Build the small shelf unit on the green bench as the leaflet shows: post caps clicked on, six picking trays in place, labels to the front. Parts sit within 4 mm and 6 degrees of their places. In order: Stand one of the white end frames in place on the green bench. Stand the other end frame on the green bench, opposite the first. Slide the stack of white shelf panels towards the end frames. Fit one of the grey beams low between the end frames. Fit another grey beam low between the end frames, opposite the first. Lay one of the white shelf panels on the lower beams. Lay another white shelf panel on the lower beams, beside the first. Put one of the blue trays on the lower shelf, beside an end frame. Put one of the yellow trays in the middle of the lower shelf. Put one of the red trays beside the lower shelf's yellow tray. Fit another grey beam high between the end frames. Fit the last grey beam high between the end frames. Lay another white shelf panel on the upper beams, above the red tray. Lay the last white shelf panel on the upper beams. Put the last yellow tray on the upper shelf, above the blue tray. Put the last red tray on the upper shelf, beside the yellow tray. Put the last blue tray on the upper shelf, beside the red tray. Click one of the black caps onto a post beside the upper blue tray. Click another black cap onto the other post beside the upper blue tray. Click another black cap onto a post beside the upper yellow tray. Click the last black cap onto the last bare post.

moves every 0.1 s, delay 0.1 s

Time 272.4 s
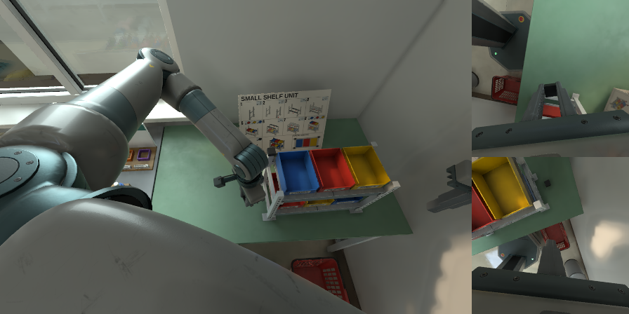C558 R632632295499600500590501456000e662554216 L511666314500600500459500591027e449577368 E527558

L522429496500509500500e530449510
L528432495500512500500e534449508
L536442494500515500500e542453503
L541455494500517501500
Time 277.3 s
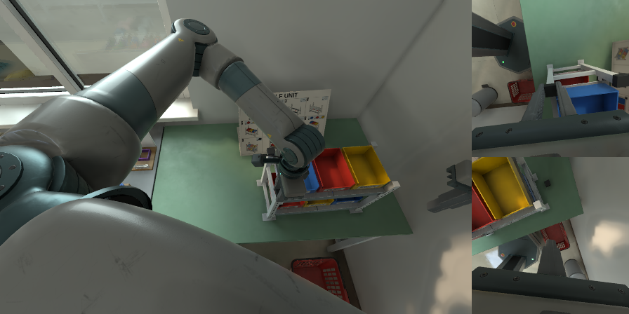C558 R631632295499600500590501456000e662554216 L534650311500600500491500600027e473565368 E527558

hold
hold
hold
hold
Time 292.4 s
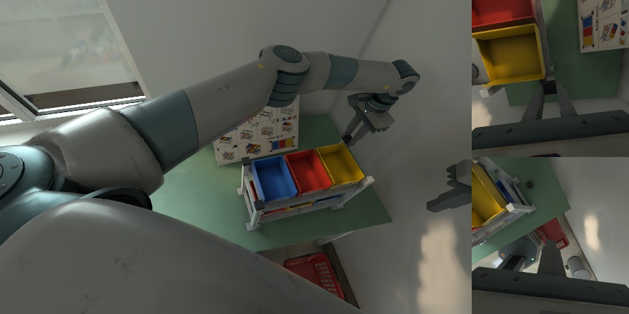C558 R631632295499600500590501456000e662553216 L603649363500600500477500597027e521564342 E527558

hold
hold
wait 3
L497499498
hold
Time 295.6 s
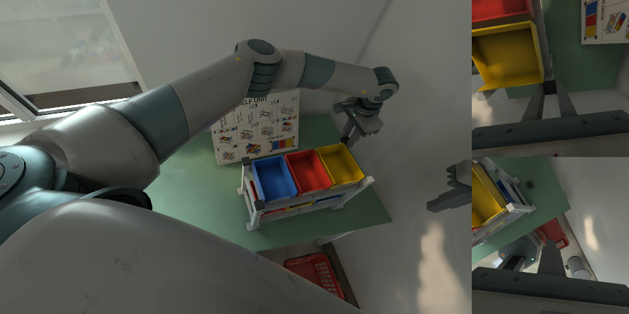C558 R631632295499600500590501456000e662554216 L603652363515599504477500597027e509567351 E527558

L498498499
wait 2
L498496500
L498492500
L498490500
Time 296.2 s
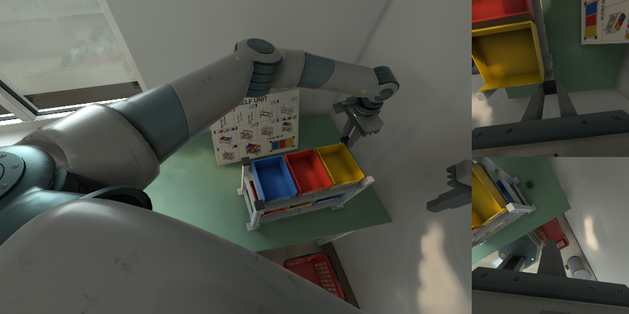C558 R631632295499600500590501456000e662554216 L603651363515599504477500597027e509566351 E527558

L499489499
L499492499
hold
hold
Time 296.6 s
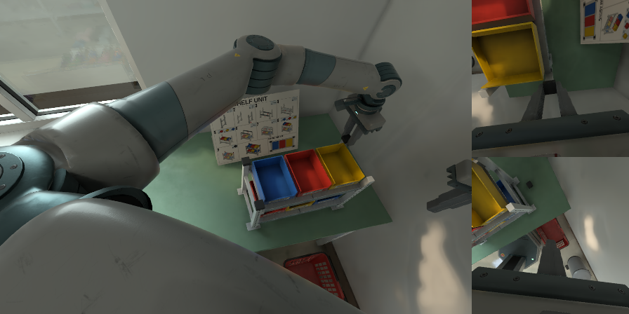C558 R631632295499600500590501456000e662554216 L603648363515599504477500597027e509565352 E527558

hold
L498499499500500502500
L497501499500500503500
L498503498500500503500
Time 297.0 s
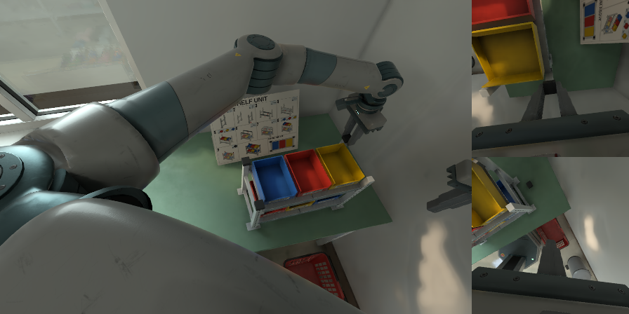C558 R631632295499600500590501456000e662554216 L603648363514599503477500597027e510564351 E527558

L498505499
L498507499
L498508499500500501500
L498508500
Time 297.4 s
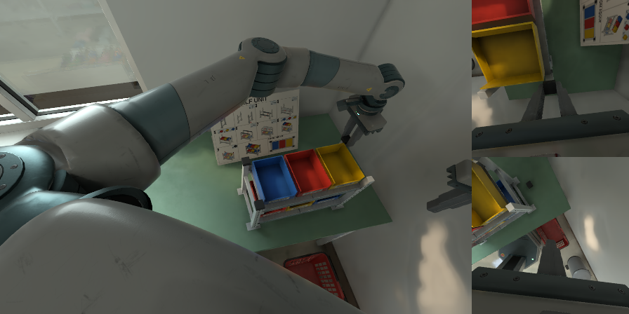C558 R631632295499600500590501456000e662554216 L603651363512599503477499597027e511566350 E527558

L498508499
L498508499
L498509499
hold
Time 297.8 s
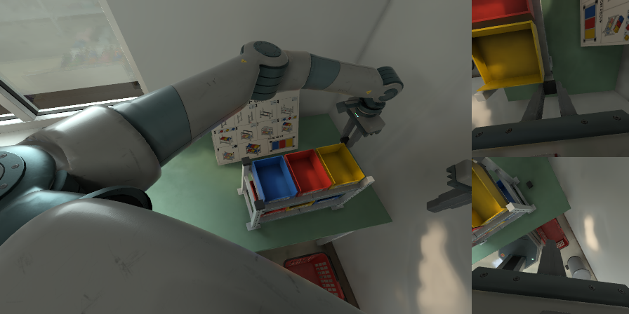C558 R631632295499600500590501456000e662554216 L603652364511599504477499597027e513567349 E527558

hold
L499506499
L498505499
L498503499
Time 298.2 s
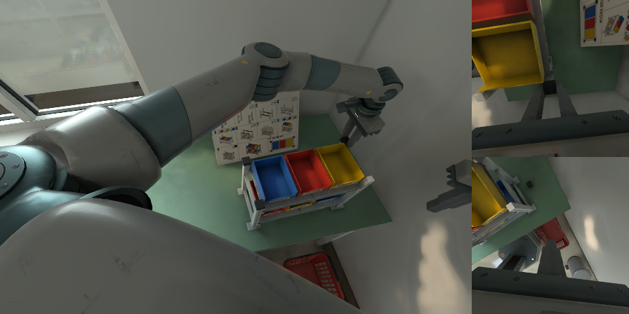C558 R631632295499600500590501456000e662554216 L603652364511599503477499597027e513567349 E527558

L498501499
hold
hold
L498499499
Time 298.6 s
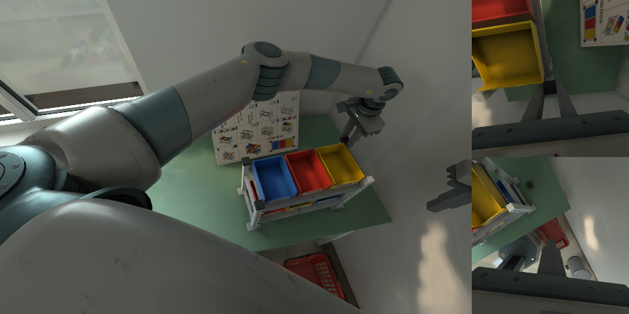C558 R631632295499600500590501456000e662554216 L603652363511599503477499597027e512567349 E527558

L498498499
L498497499
hold
hold
hold
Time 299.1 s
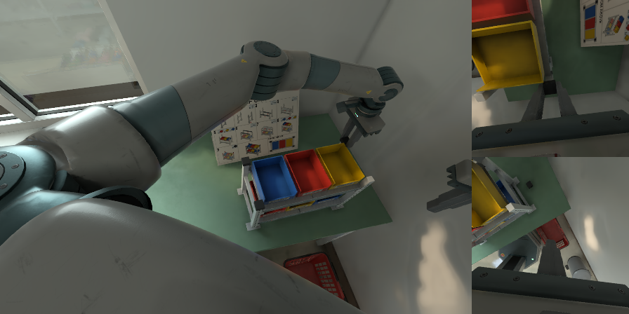C558 R631632294499600500590501456000e662553216 L603652363511599503477499597027e512566349 E527558

L498497499500500499516
hold
L498498499
hold
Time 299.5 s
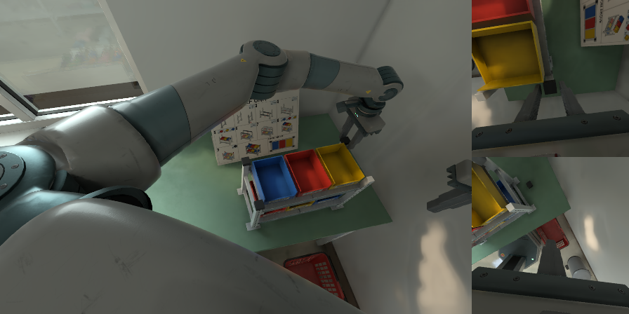C558 R631632295499600500590501456000e662553216 L603652363512599503477499597043e512566349 E527558

hold
hold
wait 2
R498499503500507500500 L498490499
R497500506500514500510 L496480500
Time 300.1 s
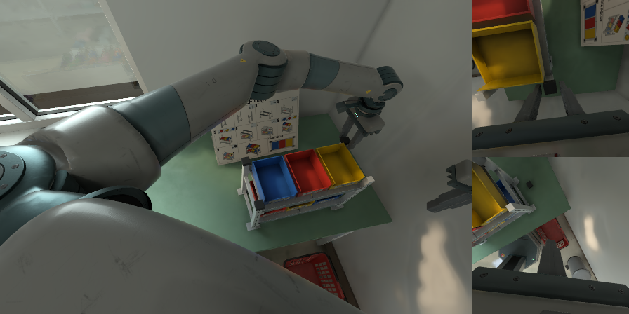C558 R631632295499600500590501455000e662554216 L603652363512599503477500597043e512566349 E527558

R497502510500520500507 L488468504500502500500
R496502512500523500500 L476462509500504501500
R496502513500525499504 L459466515500508502500
R496502513500526499505 L444475521500511502500
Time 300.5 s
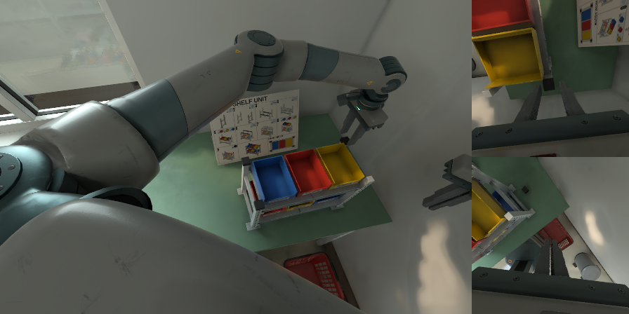C558 R630633298499600500578501437004e661555220 L599643365512599503479499598043e505560355 E527558

R495502513500526499500 L434485524499514502500
R496502513500526500500 L431491526499514502500e444491528
R496502513500526500500 L430493526499515503500e443492524
R497502512500526500503 L430494526499514503500e444490521
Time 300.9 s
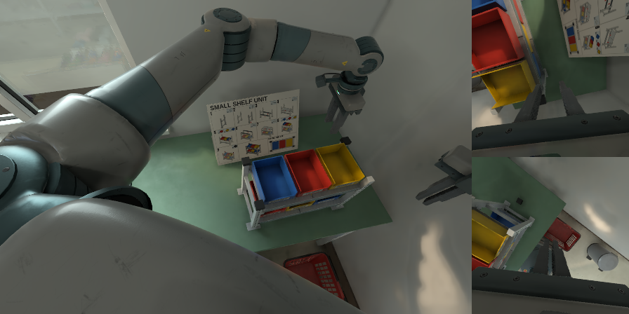C558 R630634302500600500556500417008e661556224 L580638373510599502494499600043e486556365 E527558

R497503512501526500500e498504514 L429494526500514503500e444493518
R497502512501525500500 L429493526500514503500
R496502513500525500500 L429493526500514503500
R496502513500525500504 L429494526500514503500
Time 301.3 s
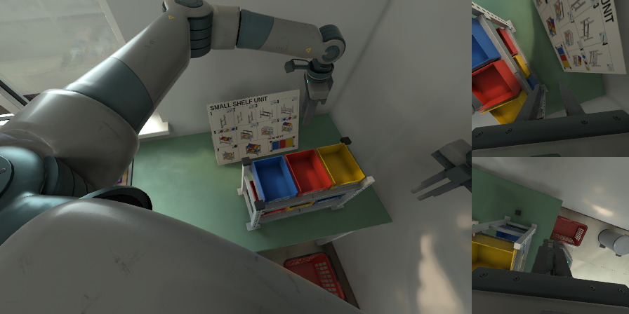C558 R629635306500600500531501405011e661557228 L557636381507600501510499600043e466553370 E527558

R496502513500526499500 L429494527500514503500
R496502513500526499500 L430494527500514503500
R497502512500526499500 L430494527500514503500
R497502512500526500504 L430494526500514503500
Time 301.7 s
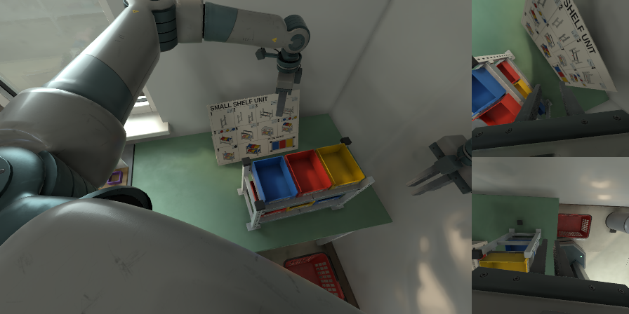C558 R629636310500600500502500400015e660558232 L535634390505600500525499597043e447551372 E527558

R497502512500525500500 L431494526501514503500
R497502513500525500500 L434494525501513503500e456492496
R497502513501525500500e496503515 L445495521501511503500
R496501513501526500504e496502515 L459496516500508502500
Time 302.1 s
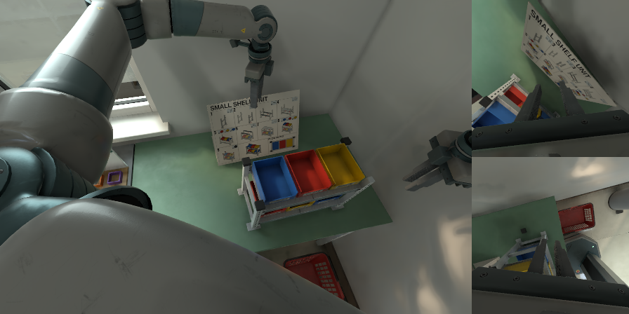C558 R628637315500600500474500404019e659560236 L514632399502600501540499592043e431549371 E527558

R497500513501526500500 L476496509
R498500512500526500500 L488498504500502501500
R498500512500525500500
R498500512500525500504 L498499499
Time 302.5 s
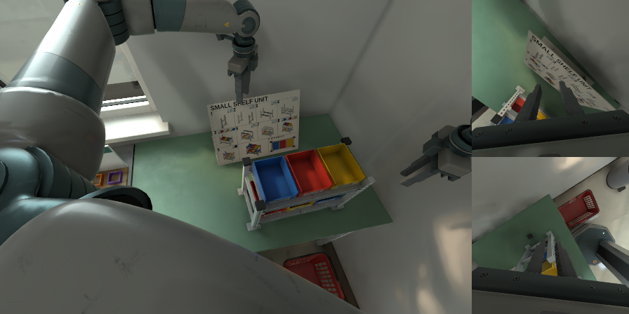C558 R627637319500600500447500415023e658560240 L506632402501600500545499589043e428548370 E527558

R497499512500526499500
R497499512500526499500
R496499512500526500500
R497500512500525500504
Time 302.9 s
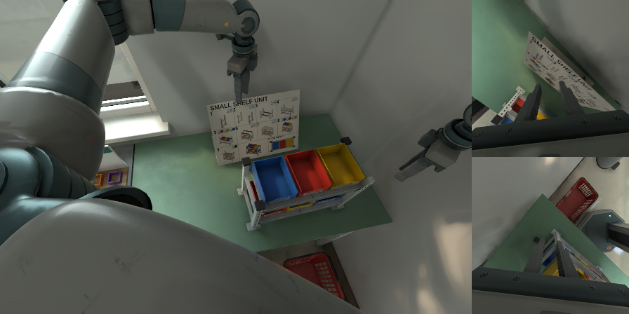C558 R627637323500600500425500434027e656561244 L506632402500600501545499589043e427548370 E527558

R497501512500525500500
R497502513500525500500
R498503512501526500500
R498504512501526500504
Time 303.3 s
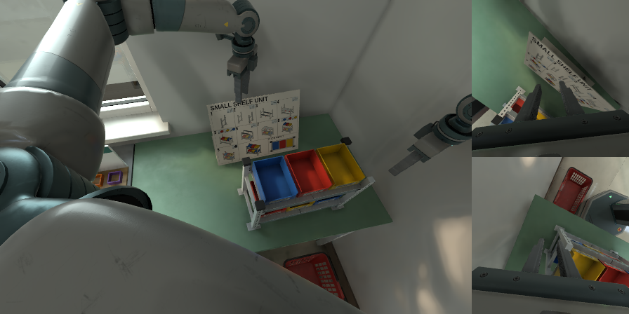C558 R626638328500600499409500458031e655563248 L506632402500600501545499589043e427548370 E527558

R497506512500526499500
R497508512500526500500e493503516
R497510512500526500500e492505517
R497512512500525500504
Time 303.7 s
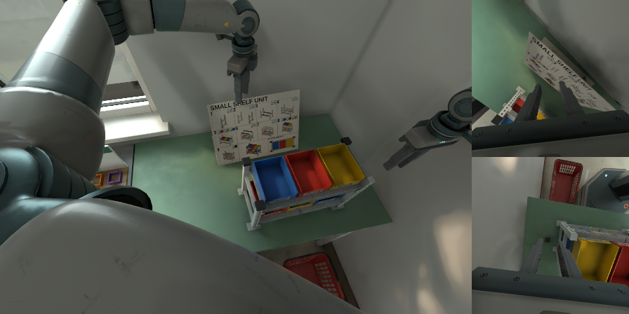C558 R625640332500600499401500486035e653564252 L506632402500600501545499589043e427548370 E527558

R497513512500525500500
R497514512500525499500
R497515512501526499500
R498516512501526499504
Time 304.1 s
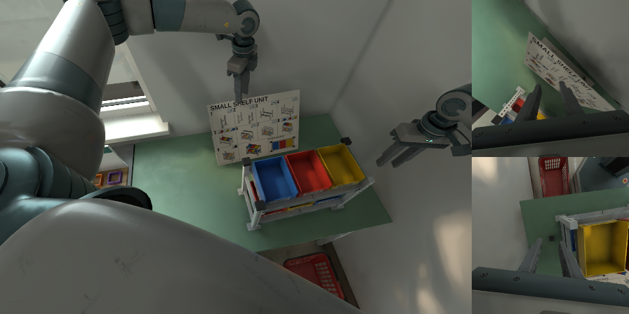C558 R625645336500600499401500514039e651567256 L506632402500600501545499589043e427548370 E527558

R498516511501526500500
R498517511500525500500
R498518512500525500500
R497520513500525500500
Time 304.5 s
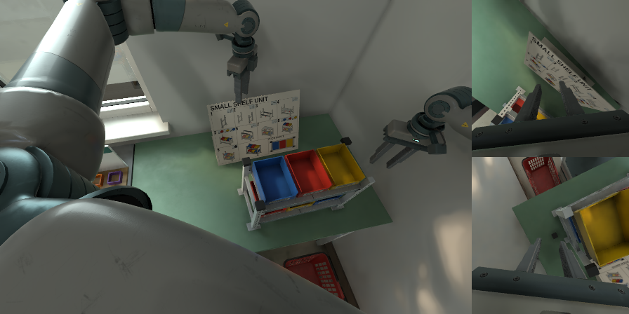C558 R624651340500600499409500542043e648571260 L506632402500600501545499589043e427548370 E527558

R497523513501526500500
R497524513501526500500
R497525512501525499500
R498526512500525499500
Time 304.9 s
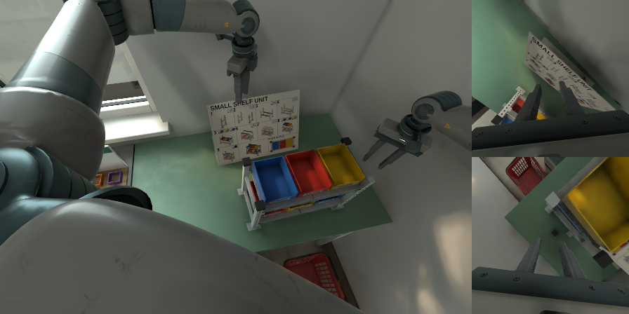C558 R623658344499600500425500566043e644576263 L506632402500600501545499589043e427548370 E527558

R498526512500525500500
R498527511500526500500
R498527511501526500500
R498527510501525499500
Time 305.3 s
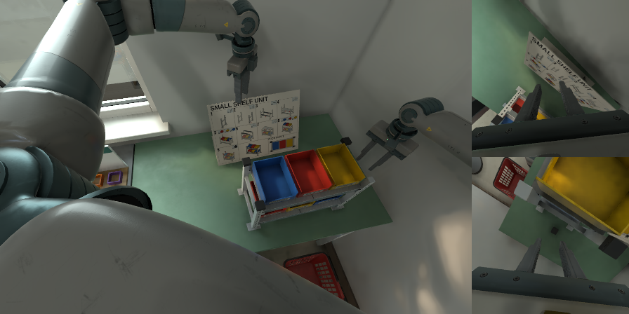C558 R623667349499600499447500585043e640582267 L506632402500600501545499589043e427548370 E527558

R498528508501523499500
R498529507500521499500
R498540506500514500500
R499551505
